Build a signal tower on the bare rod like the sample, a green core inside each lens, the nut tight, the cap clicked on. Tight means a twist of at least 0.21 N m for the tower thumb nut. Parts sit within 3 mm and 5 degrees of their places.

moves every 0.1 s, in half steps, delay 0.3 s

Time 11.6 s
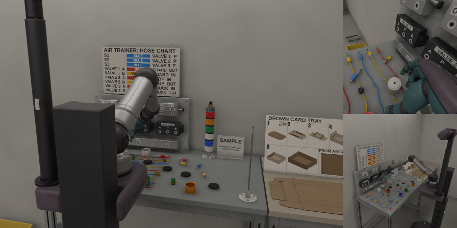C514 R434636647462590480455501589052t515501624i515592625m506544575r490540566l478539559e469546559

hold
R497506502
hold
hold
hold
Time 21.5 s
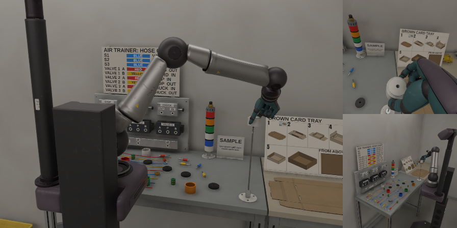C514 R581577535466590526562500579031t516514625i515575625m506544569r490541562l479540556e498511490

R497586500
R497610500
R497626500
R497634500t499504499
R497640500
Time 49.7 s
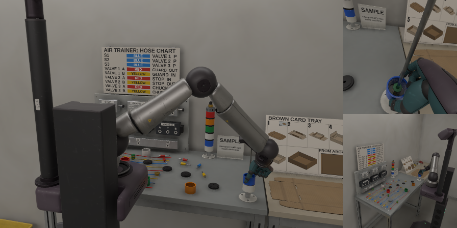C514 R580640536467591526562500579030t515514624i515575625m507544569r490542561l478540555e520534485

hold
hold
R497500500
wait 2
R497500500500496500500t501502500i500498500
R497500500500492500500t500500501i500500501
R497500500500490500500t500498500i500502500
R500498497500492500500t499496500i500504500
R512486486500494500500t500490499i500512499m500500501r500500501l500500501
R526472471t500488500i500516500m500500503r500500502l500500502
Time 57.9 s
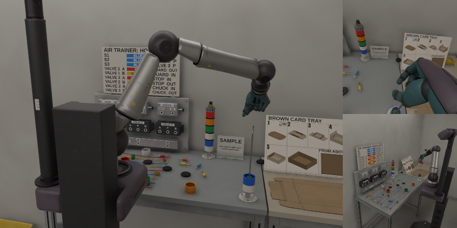C514 R573571541467591526561500579004t515536624i515565625m506544575r490540566l479539559e491506488

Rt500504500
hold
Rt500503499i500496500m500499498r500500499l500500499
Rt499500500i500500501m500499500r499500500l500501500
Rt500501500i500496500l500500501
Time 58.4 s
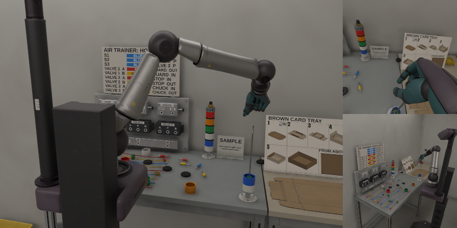C514 R573571541467591526561500579000t515541624i515566625m506544575r490540566l479539559e491506488

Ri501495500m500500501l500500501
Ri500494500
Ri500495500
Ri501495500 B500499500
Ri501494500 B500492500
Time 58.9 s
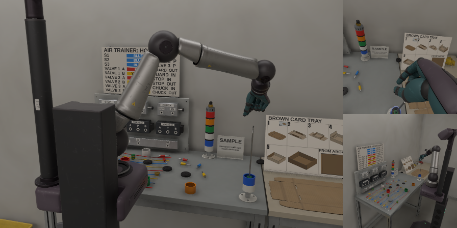C514 R573571541467591526561500579000t515543624i516561626m507543575r490540566l478539560e491506488

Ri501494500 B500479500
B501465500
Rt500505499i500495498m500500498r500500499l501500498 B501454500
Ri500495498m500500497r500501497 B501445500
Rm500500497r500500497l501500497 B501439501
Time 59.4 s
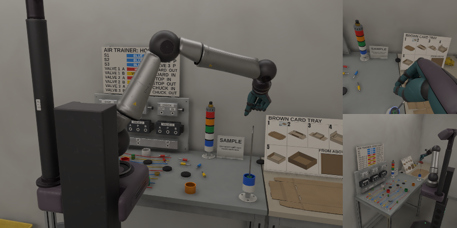C514 R579571539467591526561500579000t515542625i516554626m507543575r490540566l478539560e498506487

Rm500500497r500501497 B501435501
Rl500501498 B501435500
Rm500500498 B501437500
B501441500
Rr500500499 B501448501
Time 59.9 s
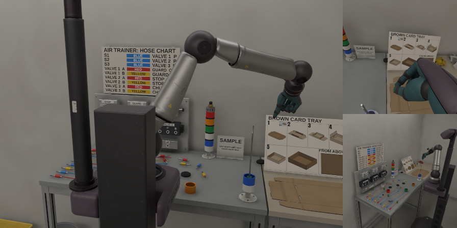C514 R612571533467591526561500579000t515543625i516554626m507543571r490541562l479539557e529506481

Rt501504498 B501458500
Ri501496499 B500470500
Rt500503498 B500484500
hold
hold
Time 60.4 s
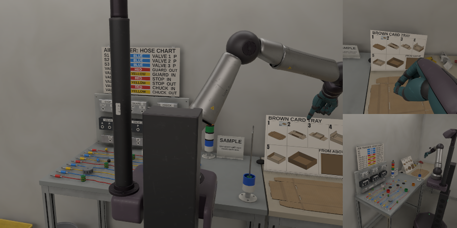C514 R637571528467591526561500579000t515543624i516554626m507543569r490541561l478540556e554506476

hold
hold
hold
hold
hold
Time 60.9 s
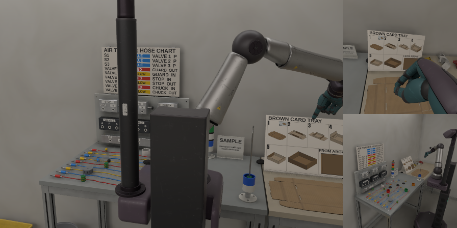C514 R636571528467591526561500579000t515542624i517554626m507543569r490541561l478540556e555506476

hold
R483500517498500497500t500501500i500500499
R468504538495498494500t500485502i499514502m500500502r500500502l500500501
R447510570492496486500t500472502i498532501m500500504r500499503l500500502
R431514592489496481500t500461500i499535500m500500505
R421522609486494473500t500470498i499527498m500500502r500500502l500500502
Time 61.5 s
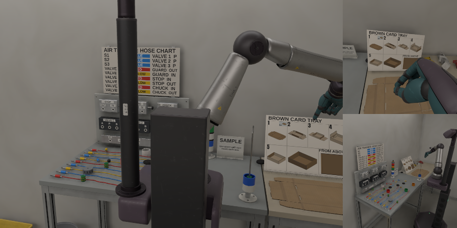C514 R636572530468591525561500579000t515540625i516556626m507543570r490541562l478540556e554505476

R416528615482494468500i500513498m500500501r500500502
R415536621479492464500
R416544620476492460500t500498500r500500501
R419552620475490459500i500499500l501499501
R424560617474490457500
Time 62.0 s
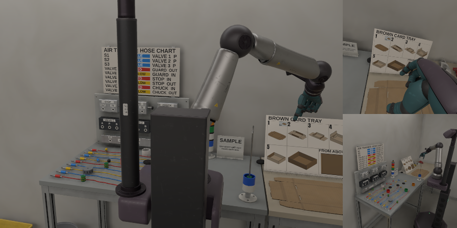C514 R624576548481597516558498581051t515502624i515593626m507543574r490540565l478540559e542501482

R430570615474490457500t500501500
R435578611476490456500
R440588608476490456500
R446596603476490456500
R453604598477490458500
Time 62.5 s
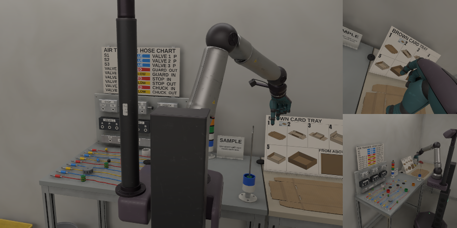C514 R609590573510599496552498585051t515501624i515592626m507543574r490540566l479539560e534501494

R458610595476490460500
R464612593479490464500
R470616591481492467500
R477618588484494472500
R483620586488494477500
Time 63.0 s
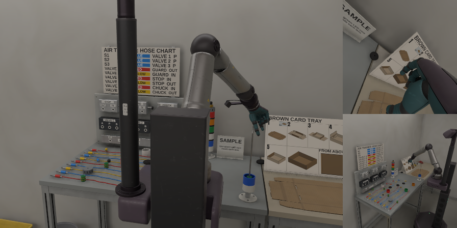C514 R601610592537591482546499589051t515501624i515592626m507543574r490540566l479539560e521513522

R495618582
R507618579
R528608569
R545596562
R555576556
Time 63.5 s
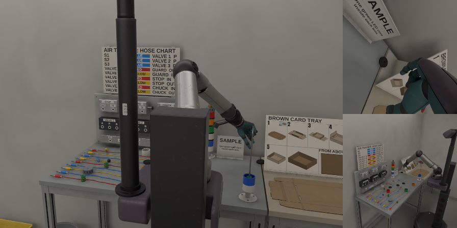C514 R598633610550583476542500591051t515501624i515592626m507543574r490540566l479539560e510538545

R560558553
R559542551
R556530546
R552522541
R547516538
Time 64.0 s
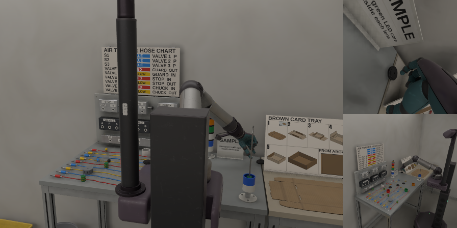C514 R608648622550583476542501591051t515501624i515592626m507543574r490540566l479539560e522557553

R542512534
R536508529
R523506518
R513502508
hold
